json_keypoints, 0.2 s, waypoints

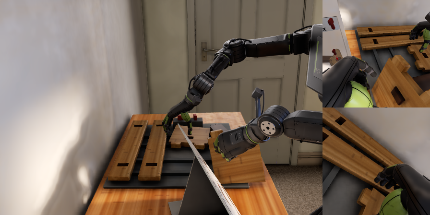R 607 -93 96, -3 -5 -100, 98 -18 -2, 73, tips 14 3 124, 21 90 125, 4 91 125, -12 91 122, -27 91 109. L 450 179 153, -15 -66 -74, -99 8 14, 45, tips 15 -5 125, 15 -88 125, 6 -43 74, -10 -41 66, -21 -39 60. Base. Camera 625 1031 599, 4 -94 -33, -100 -2 -6
{"right": {"points": [610.4, -87.3, 215.5, 561.8, -84.5, 96.5, 652.9, -100.9, 94.9], "thumb": [14.4, 2.9, 124.3], "index": [20.8, 90.1, 125.4], "middle": [3.9, 90.8, 125.5], "ring": [-12.2, 91.0, 121.9], "little": [-27.4, 91.2, 108.5]}, "left": {"points": [468.5, 257.9, 241.7, 417.6, 181.4, 157.9, 482.2, 176.2, 148.9], "thumb": [15.1, -5.4, 124.5], "index": [14.8, -88.0, 125.4], "middle": [6.4, -43.5, 74.2], "ring": [-10.1, -40.7, 66.1], "little": [-21.4, -39.0, 59.7]}, "base": [0.0, 0.0, 0.000]}

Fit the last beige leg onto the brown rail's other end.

{"right": {"points": [621.9, -88.4, 207.2, 575.5, -86.7, 87.2, 666.5, -104.7, 87.6], "thumb": [14.5, 2.2, 124.4], "index": [20.8, 90.9, 125.7], "middle": [4.0, 90.7, 125.5], "ring": [-12.1, 90.9, 121.9], "little": [-27.6, 92.3, 108.1]}, "left": {"points": [468.7, 258.0, 241.1, 417.7, 181.4, 157.4, 482.1, 176.1, 148.5], "thumb": [15.0, -5.7, 124.3], "index": [15.0, -88.0, 125.3], "middle": [6.4, -43.5, 74.3], "ring": [-10.2, -40.7, 66.3], "little": [-20.7, -39.1, 59.0]}}
